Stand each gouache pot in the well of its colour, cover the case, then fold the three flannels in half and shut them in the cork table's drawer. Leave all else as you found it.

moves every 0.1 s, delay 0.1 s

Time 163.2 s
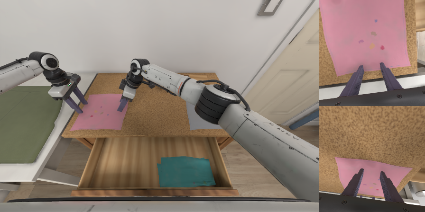C550 R449616349449586499501500400050e537552298 L397618348500600500500500400051e380544275 E500550

R500502500 L500502500
R500504500 L500504500
R499507500500501499500 L501506500
R499509500 L501508501
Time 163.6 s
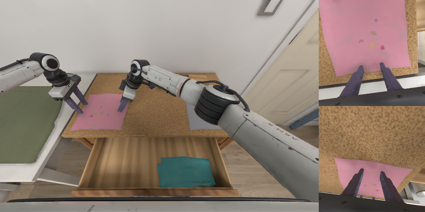C550 R448618349450586499500500400050e536553297 L397620348500600500500500400051e380545275 E500550

R500508500 L500507501
R500506500 L500504500
L500502500
hold
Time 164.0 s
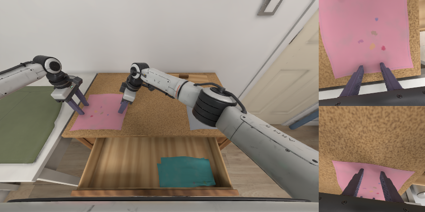C550 R448620349450587500500500400050e535554297 L397622348500600500500500400051e381546275 E500550

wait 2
R500501500
R500503500 L500502500
R500504500 L500504500
R500505500 L500505500
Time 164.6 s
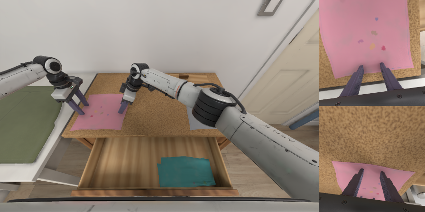C550 R448621349450587500500500400050e535554296 L397622348500600500500500400051e381546275 E500550

R500505500 L500505500500499500497
R500506500
hold
R500505500
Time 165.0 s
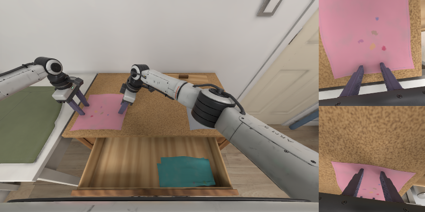C550 R448622349450586500500500400050e534555297 L397623348500600500501500400048e381546276 E500550

R500505500500500499490 L500505500500500500494
R500506500500500499490
R500506500499500500490
R500505500
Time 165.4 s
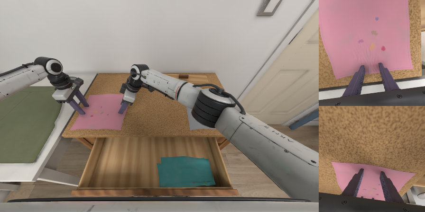C550 R448621349450587500500500400047e534554297 L397623348499600500501500400043e381546276 E500550

R500501500 L500501501
R500501500500500499500
hold
hold
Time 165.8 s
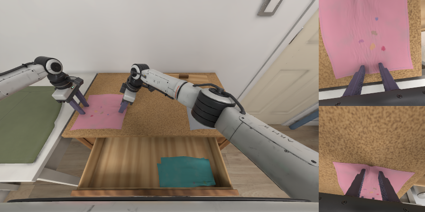C550 R448621349450587500500500400041e535554296 L397622348499600500501500400042e381546276 E500550

hold
L499502500
R500503500
L500503500
R500504500
L500504500
hold
R500505500
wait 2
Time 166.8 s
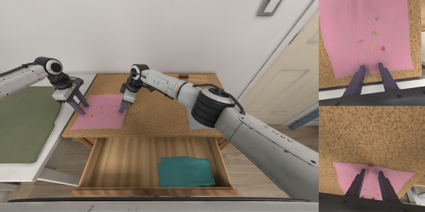C550 R448621350450587500500500400041e534554297 L397623348499600500501500400042e381546276 E500550

hold
L500505500
hold
hold
L499504500
hold
hold
R500504500
hold
R500505500
hold
hold
L500505500
hold
hold
L499504500
hold
hold
hold
hold
R500504500 L500505500
hold
R500505500
L499504500
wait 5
L500505500
hold
hold
hold
L499504500
hold
hold
hold
hold
L500505500
hold
hold
hold
L499504500
hold
hold
R500504500500500500495 L500504500500500500492
hold
R500505500 L499505500
hold
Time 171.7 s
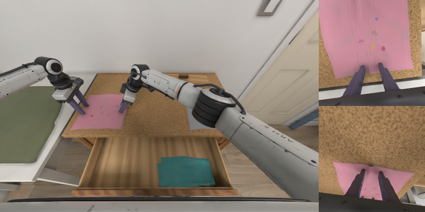C550 R448621350450586500500500400040e535555297 L397623348499600500501500400042e381546276 E500550

R500505500
L500504501
R500506500499500499493 L500504501500500500494
L500505500
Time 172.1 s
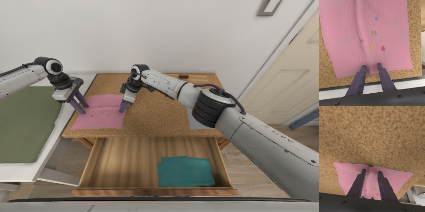C550 R448621350449586500500500400030e534554297 L397623349499600500501500400029e381546276 E500550

R500506500500500499494 L499505500500500500494
hold
R500506500500500500493 L499505500499500500493
hold
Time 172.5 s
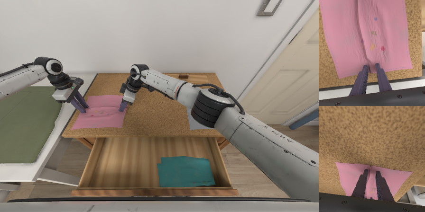C550 R448621350450586500500501400018e534555297 L397623349499600500501500400018e381546276 E500550

R501506500499500499493 L499505500500500500493
hold
R501506500500500499496 L499505499500500500496
hold
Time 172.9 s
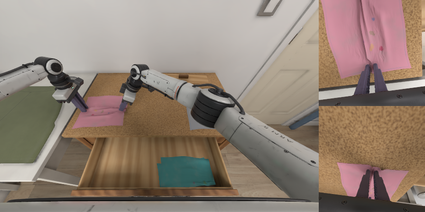C550 R448621350450586500500500400008e534554297 L397623349499600501501501400008e381546276 E500550

L499506499
R501507500
hold
L499505499
hold
L499506499
R501506500
L499505499
hold
R501507500
hold
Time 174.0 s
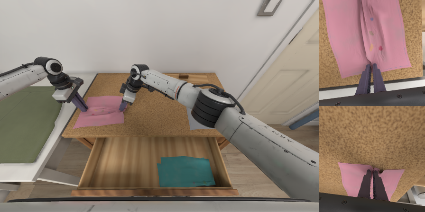C550 R448621350450586501500501400008e534555297 L397623349500600501501501400008e381546276 E500550

hold
R501506500 L499506499
hold
R501507500
L499505499
hold
hold
L499506499
R501506500
L499505499
hold
R501507500
hold
hold
L499506499
R501506500
hold
R501507500 L499505499
hold
hold
hold
L499506499
R501506500
hold
R501507500 L499505499
hold
hold
hold
R501506500
L499506499
hold
R501507500 L499505499
hold
hold
hold
L499506499
hold
R501506500
L499505499
R501507500
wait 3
L499506499
hold
hold
R501506500499500499497 L499506499499500500497
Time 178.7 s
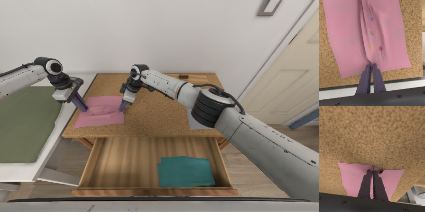C550 R448621350449586501500501400008e534555297 L397623349500600501501501400008e381546276 E500550

R501506500499500499497
R501506500500500499497
hold
R501506500500500499497 L499506498498500501497
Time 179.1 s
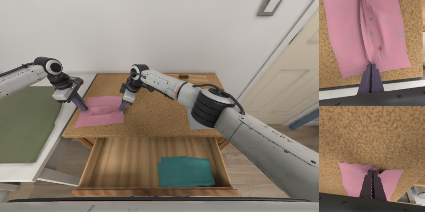C550 R448621350449586501500501400003e534554297 L397623349500600501501501400003e381546276 E500550

hold
hold
hold
L498506498499501500500
hold
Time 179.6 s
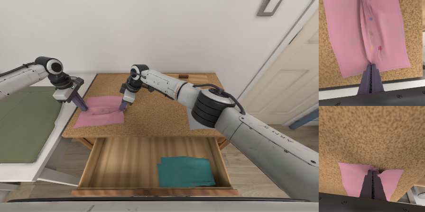C550 R448621350450586501500501400003e534555297 L397623349499600501501501400002e381546276 E500550

L499506498499500500500
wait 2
R501505500499500499500 L498504498
R501503500 L498502498
R501498500 L499498498
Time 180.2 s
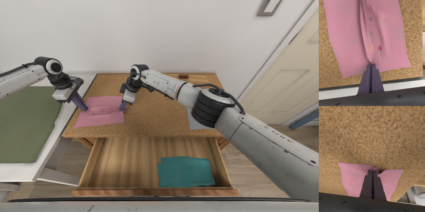C550 R448621349450586500500500400003e534554296 L397623349500600501501501400002e381546276 E500550

R501493500 L499493499
R501487500 L499486500499500500500
R501483500499499500500 L499483500
R501482500 L499482500
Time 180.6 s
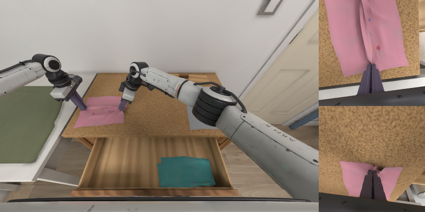C550 R448617349450587500500500400003e535552297 L397618348500600500501500400002e381545276 E500550

R501482500 L499482500
R502481500 L500481499
R502481499 L500481498
R502481498 L500482497
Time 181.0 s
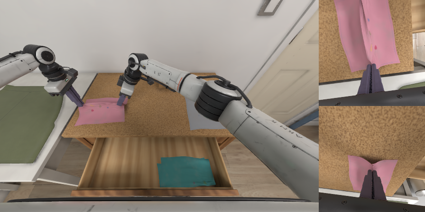C550 R448609349450587499501499400003e537548299 L397610348500600500501500400002e380542275 E500550

R502481497500500499500 L500482497
R502482496 L500482497
R503483496 L501483496
R504485494 L502484494
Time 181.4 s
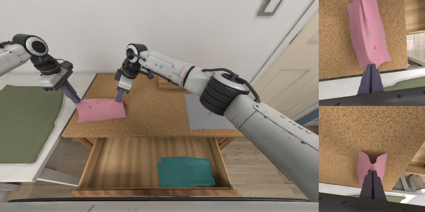C550 R449601348451587499501499400003e540545300 L398602347500600499501499400002e379539274 E500550

R504485493 L502484493
R505486491 L503486491
R506487489 L504487489
R506490490 L504489490
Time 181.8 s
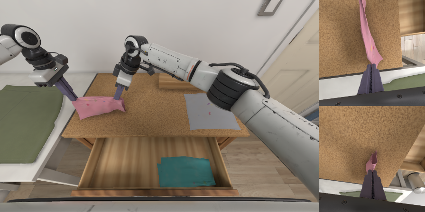C550 R450594344450587499501500400003e546543302 L399596343500600500501500400002e377538272 E500550

R505492491 L503491491
R504495494 L502495494499500500500
R503497497 L501497496
Le499495499
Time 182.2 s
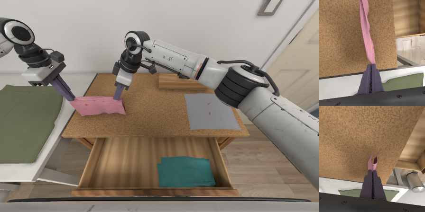C550 R452591341450587499501499400003e549542303 L401592340500600499501499400002e376537271 E500550

R501500499
hold
hold
hold
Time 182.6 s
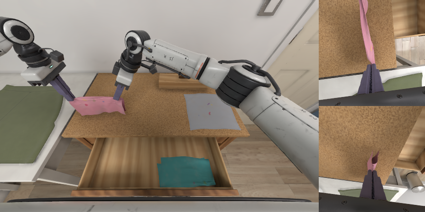C550 R452591340450587499501499400003e549542303 L401592340500600499501499400002e376536270 E500550

hold
hold
hold
hold
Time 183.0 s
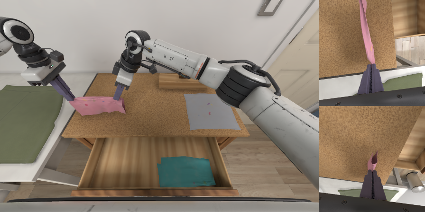C550 R452591340450587499501499400003e549542303 L401592340500600499501499400002e376536270 E500550

hold
hold
hold
hold
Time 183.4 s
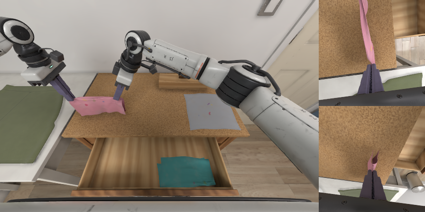C550 R452591340450587499501499400003e549542303 L401592340500600499501499400002e376536270 E500550

hold
hold
hold
R502500499 L501500499
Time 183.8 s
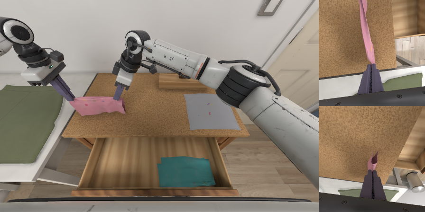C550 R452591340450587499501499400003e549542303 L401592340500600499501499400002e376536270 E500550

R504500497 L503500497
R507499494500501499500 L506500494
R510499491 L508499491
R513499488500500499500 L511499488
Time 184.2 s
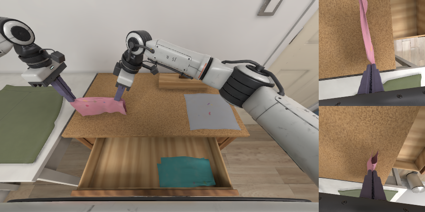C550 R454591338451587500500499400003e553543303 L404592337500600499501499400002e375536269 E500550

R515499486500500498500 L514499486
R515499485 L515499485
R515499484500500498500 L515499484500501500500
R515499484500500498500 L515500484
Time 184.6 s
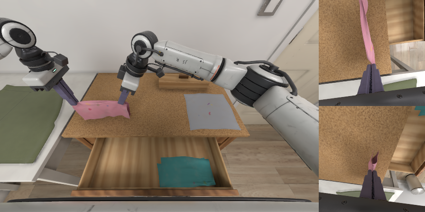C550 R461590331453588500500500400003e561543303 L410591331500600500500500400002e374536267 E500550

R515499485500500498500 L515500485500500500500
R515499485499500497500 L515499485
R514500485 L514499485
R513500485500500498500 L513500485
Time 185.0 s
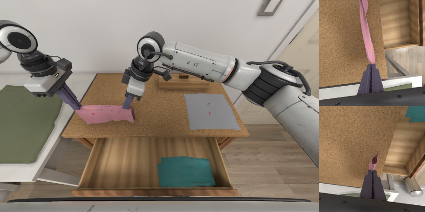C550 R467590325455589500500500400003e568543303 L416591325499600500500500400002e373536265 E500550

R514500485500500498500 L514500485
R514500485500500498500 L514500486
R513500486500500498500 L513500486
R513500486499500498500 L513500486
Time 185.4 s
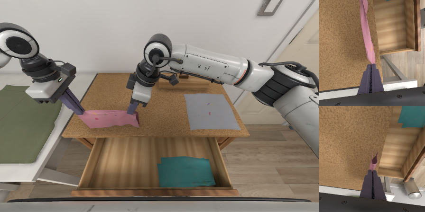C550 R473590318458591501499501400003e574542302 L422591318500600500500500400002e372536264 E500550

R512501486499500498500 L512501486
R513502485500500498500 L512502485
R513504484500500497500 L513504484
R514507484 L514507484
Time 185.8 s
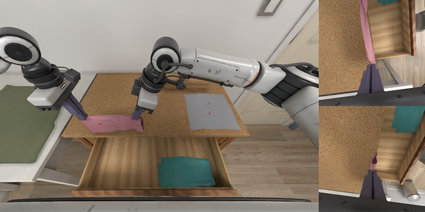C550 R478591312460592501499501400003e579542301 L428592312500600500500500400002e372537263 E500550

R514511484499499498500 L514510484
R513514485499500498500 L513513485
R511515487500500497500 L511514487
R508515490 L508515490
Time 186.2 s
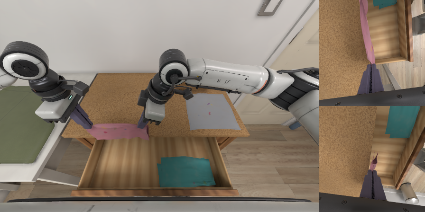C550 R484596305463593500499500400003e583544300 L434597305499600500500500400002e372539263 E500550

R505516494 L505516494
R502517498500500499500 L502517497
R501518500500500498500 L500518499
R500519500 L499519500e499502498
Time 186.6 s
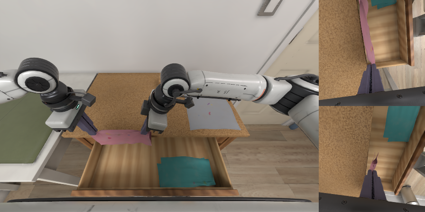C550 R485604303465594500500500400003e584548299 L435605303500600500500500400002e372541263 E500550

R500521500 L500521501
R500522500 L500521501
R500521500 L500522500
R500520500 L500521500
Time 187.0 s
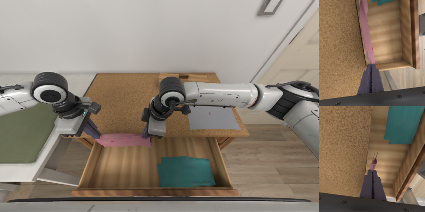C550 R485613303465594500500500400003e583552298 L435614303500600499500499400002e372543263 E500550

R500519501 L500519500
R500516501 L500516500
R500512500 L500512501
R500509500 L499508500
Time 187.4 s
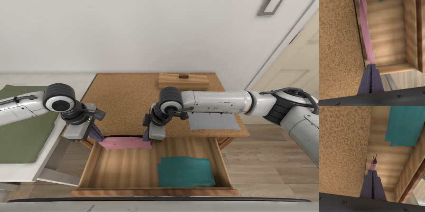C550 R485620304465594500500500400003e583556297 L435621304500600500500500400002e373546263 E500550

R500505500 L500505500
R501502500
hold
hold
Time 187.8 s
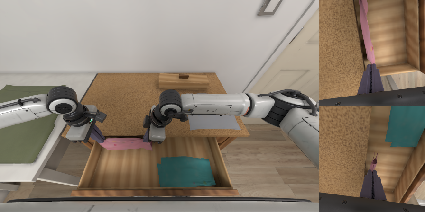C550 R485622304465594500500500400003e584557297 L435623304500600500500500400002e373546263 E500550

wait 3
R500499501 L499500501
hold
R500500501
hold
hold
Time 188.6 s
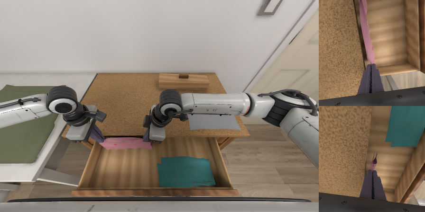C550 R485621304465594500500500400003e583557297 L435623304500600500500500400002e373546263 E500550

hold
R500501499500500499500 L500501500
R500502499 L500502499
R500505498 L500505497500501500500
R500507496499500500500 L500507496
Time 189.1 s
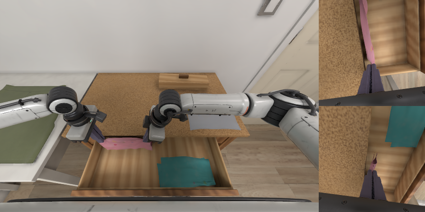C550 R485622304466594501500500400003e583557297 L435623304500600500500500400002e373547263 E500550

R499507493 L500508494
R500508492 L500508492
R500508490 L501507490
R500507488 L501507489
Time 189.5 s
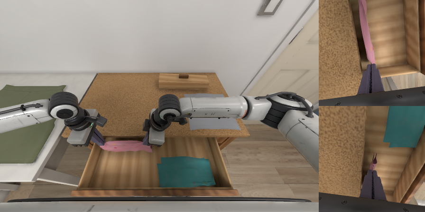C550 R485626301466594500500500400003e583559296 L435627301500600500499500400002e372548261 E500550

R500506488 L500506488
R500506488 L499506488
R500506487 L500507487
R500507487 L501507487
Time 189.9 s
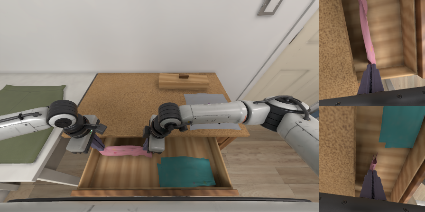C550 R485628295466594500500500400003e583562295 L435630295500600500499500400002e371548258 E500550

R500506488 L500506488
R500506488 L500506488
R501507488 L500506488
R501507488 L500506488
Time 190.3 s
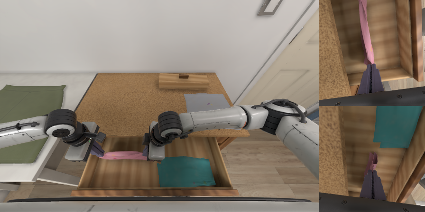C550 R485631290466594500500500400003e583564294 L435632290500600500499500400002e370549256 E500550

R500506489 L500507489
R500507489 L500507489
R500507489 L500507489
R500507489 L500508489
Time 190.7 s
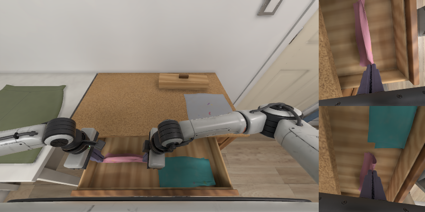C550 R485634285466594500500500400003e583567293 L435635285500600500499500400002e369549254 E500550

R500508490 L500508490
R500509490 L500509490
R501510490 L500509490
R501510491 L500509490
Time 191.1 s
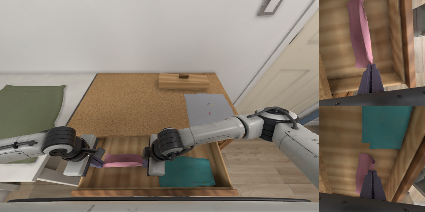C550 R485638280466594500500500400003e582570291 L435639280500600500499500400002e369550252 E500550

R500510491 L500510491
R500510490 L500510491
R500510491 L500510491
R500510491 L500510491
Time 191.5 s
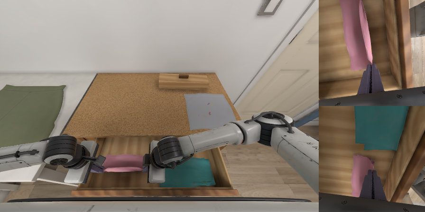C550 R485643276466594500500500400003e582573290 L435644276500600500499500400002e369552251 E500550

R501511492 L500511492
R501511492 L500511492
R500510492 L500511492
R500509491 L500509491
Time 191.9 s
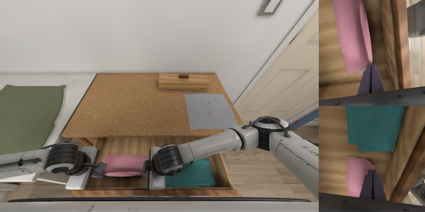C550 R485647272466594500500500400003e581576288 L435648273500600500499500400002e369554250 E500550

R500508490 L500508490e500500500
R500507490 L500506490
R500505491 L500504491
R500503492 L500503492
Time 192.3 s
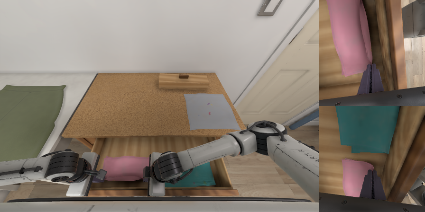C550 R485651268466594500500500400003e581579286 L435652268500600500499500400002e369554249 E500550

R500502494 L500502495
R501501496 L500502496
hold
hold
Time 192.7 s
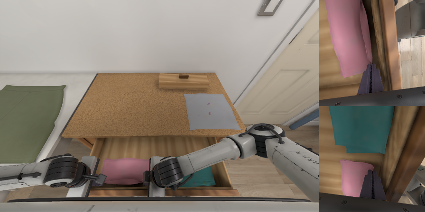C550 R485652266466594500500500400003e581580285 L435653266500600500499500400002e369555249 E500550

hold
R500500502500500499510 L500499501500500500510
R500500503 L500499502
R500500503500500500500 L500500503
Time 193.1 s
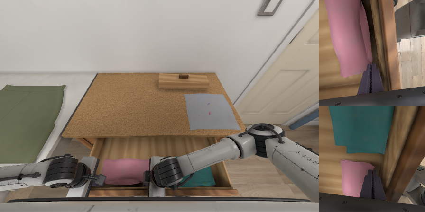C550 R485652266467594500500500400009e580580285 L435652266500600500500500400011e369554249 E500550

R500500503500500500509 L500500503500500500507
R500500503 L500499503
R499499503e499496503 L500499503
Re500497503
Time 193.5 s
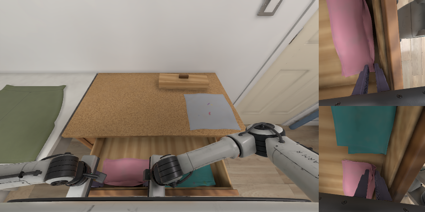C550 R485652268467594500500500400018e580579286 L435652268500600500500500400018e369554249 E500550

hold
hold
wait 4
R500499500 L500499500
R500498500 L500498500
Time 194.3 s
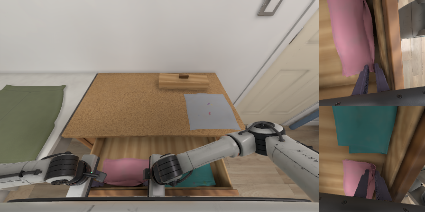C550 R485651268467594500500500400018e580579286 L435652268500600500500500400018e369554249 E500550

R500495500500500501500 L499495501
R500492500 L499492501500499500500
R501488501 L500488501
R501485502 L500485502
